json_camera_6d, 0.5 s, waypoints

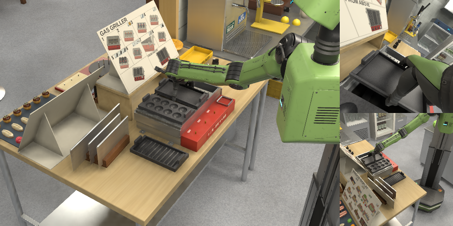R 45 -91 1902, -8 76 64, 52 -52 68, 96, tips 15 -4 125, 21 115 118, 4 115 119, -13 115 117. Base. Camera 2008, 0 -80 -60
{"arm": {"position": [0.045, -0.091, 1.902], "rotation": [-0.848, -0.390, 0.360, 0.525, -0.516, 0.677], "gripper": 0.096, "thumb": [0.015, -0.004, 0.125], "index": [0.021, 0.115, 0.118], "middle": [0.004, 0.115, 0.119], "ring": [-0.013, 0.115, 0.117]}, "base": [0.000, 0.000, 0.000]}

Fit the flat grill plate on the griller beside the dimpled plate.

{"arm": {"position": [0.050, -0.089, 1.900], "rotation": [-0.848, -0.382, 0.369, 0.527, -0.521, 0.671], "gripper": 0.089, "thumb": [0.015, 0.034, 0.125], "index": [0.021, 0.093, 0.124], "middle": [0.004, 0.106, 0.121], "ring": [-0.012, 0.110, 0.118]}, "base": [0.000, 0.000, 0.000]}
